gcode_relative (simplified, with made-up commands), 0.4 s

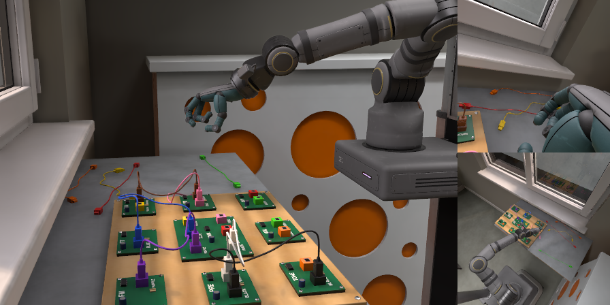R 555 148 954, 40 17 -90, 68 -71 17, 15, tips 14 20 91, 14 59 91, 5 36 62. Base. Camera 660 1149 1133, -16 -96 -22, -99 16 -1

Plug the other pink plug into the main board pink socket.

G91 G1 X1.3 Y-16.9 Z-42.2 A-4.4 B4.1 C15.0 S14.8
